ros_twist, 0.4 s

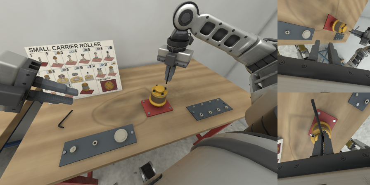R 355 -305 183, -1 -1 -100, -88 -47 1, 4. L 353 52 236, 1 -71 -71, 0 -71 71, 23. Base. Camera 113 -37 421, 64 -32 -70, -45 -89 0

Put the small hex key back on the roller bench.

right_twist: {linear: {x: 0.019, y: 0.123, z: 0.009}, angular: {x: -0.27, y: 0.21, z: 1.82}}
right_gripper: {position: 0.000}
left_twist: {linear: {x: 0.000, y: -0.038, z: -0.004}, angular: {x: 0.00, y: 0.00, z: 0.00}}
left_gripper: {position: 0.023}
cmd_vel: {linear: {x: 0.000, y: 0.000}, angular: {z: 0.000}}
